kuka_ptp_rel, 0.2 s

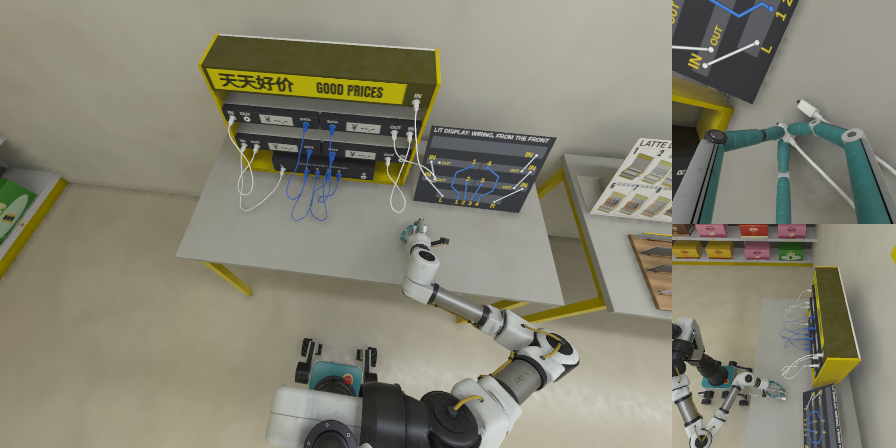R joints 57 59 -77 130 10 -78 -96, 648 -230 31, 77 -9 -63, -63 8 -78, 7, tips 0 -6 198, 11 5 199, -11 5 199. Torso joints 256. Base. Camera 146 1 960, 45 7 -89, 14 -99 -1

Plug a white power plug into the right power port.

GRIP(0.0)
